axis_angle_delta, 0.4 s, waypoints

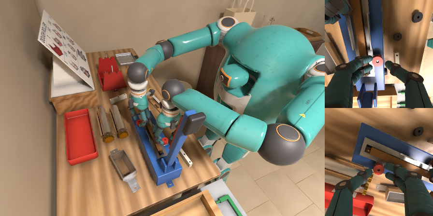R 543 -65 104, 0 0 -100, -42 91 0, 28, tips 0 -23 146, 12 22 147, -12 22 147. L 473 67 104, 1 0 -100, -99 12 -1, 28, tips 0 23 145, 12 -22 146, -12 -22 146. Base. Camera 695 435 654, -34 -66 -67, -91 40 7

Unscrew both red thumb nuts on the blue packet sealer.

right position: 0.0 0.0 -0.4; rotation: 0.48 -0.17 -0.86 0.3; gripper: 1.7; thumb: 0.0 0.6 0.0; index: 0.0 -0.6 0.0; middle: 0.0 -0.5 0.0
left position: 0.0 0.0 -0.4; rotation: 0.04 -0.16 -0.99 0.3; gripper: 2.0; thumb: 0.0 -0.4 0.0; index: 0.0 0.4 0.0; middle: 0.0 0.4 0.0
